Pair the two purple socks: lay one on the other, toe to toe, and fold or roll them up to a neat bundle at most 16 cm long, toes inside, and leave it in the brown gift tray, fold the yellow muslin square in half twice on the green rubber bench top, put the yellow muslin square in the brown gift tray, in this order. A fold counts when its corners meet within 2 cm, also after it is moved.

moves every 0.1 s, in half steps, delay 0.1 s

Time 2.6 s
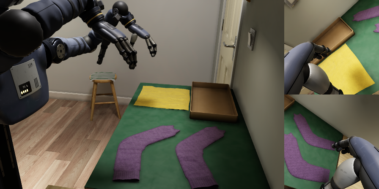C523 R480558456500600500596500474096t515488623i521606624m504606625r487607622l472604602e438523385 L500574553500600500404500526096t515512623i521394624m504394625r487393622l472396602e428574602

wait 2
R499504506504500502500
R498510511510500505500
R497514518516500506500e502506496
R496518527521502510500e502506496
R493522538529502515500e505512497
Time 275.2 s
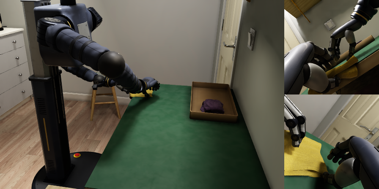C523 R511632575526583550539444573030t515524624i521569625m504569625r487570621l473572609e475563468 L488635587578553468451585521026t515474624i521433625m504433625r488432622l472431609e373603642

L499502503500500504500t501491498i500504499m500502500l500505500
L498504501502500506500t500497500i500504500m500505500r500503500
Rt497494501 L498504501503500505500t500498501i500504500r500501500
L500502500503500505500i500504500m500505500r500502500l500503500
L500502500i500501500m500501500r500505500l500505500
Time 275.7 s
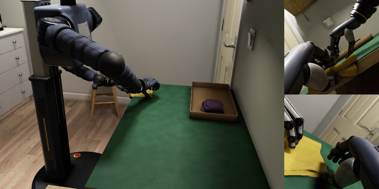C523 R511632575526583550539444573030t515524624i521569625m504569625r487570621l473572609e475563468 L488636588576556468448583522016t515468624i521438625m504437625r488438622l472435609e372603642

L500504500502500506500t500493498i500504499m500502499r500506500l500506500
L498504501502500506500t501486496i500507498m500504499
L498502501503500505500t501484494i500509497
L500504500503500505500t501489496m500504499r500501500l500501500
L500502500i499507498r500502500l500502500
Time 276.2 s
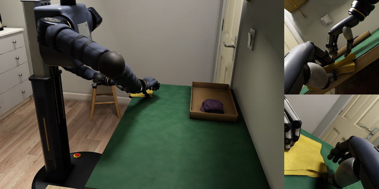C523 R511632575526583550539444573030t515525624i521569625m504569625r487570621l473572609e475563468 L487636588574560469445580524002t516459622i521443624m504441624r487444622l472442609e372602642

L500502500
Lt501490496i499508498m500503499
Lt501489496r500501500
Lr500501500l501501500
Li500509497r500502500
Lt501488496l500501500
Rt498494500 Lm500503499
hold
Ll500501500
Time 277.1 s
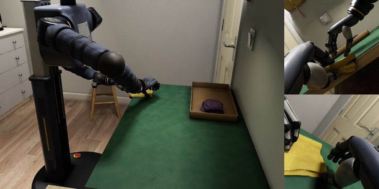C523 R511632575526583550539444573030t515525624i521569625m504569625r487570621l473572609e475563468 L487637588573561470444579524002t516460623i521443625m504443624r487447622l472445609e371602642

hold
R499500498 Lm500503499
R497490495
R494486487497498499500
R492484479496496500500t500500501 Lt501487495i499510497r500501499
R491486475497492502500t501504500
R490490473497488502500 Lm500503499
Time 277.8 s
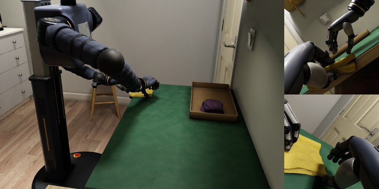C523 R510630572526584548538445575035t513519625i521569625m504569625r487570621l473572609e474560465 L487637588573561470444579524002t516460623i521443625m504443624r487447622l472446609e371602642

R490496473495488503500t501503499 Lm500504499r500501500
R489494479495488503500t501502500e446552463 Ll500501500
R492496479495490503500e433576465
R495500482e454552480 Lt501486495r500502500
Re484518494
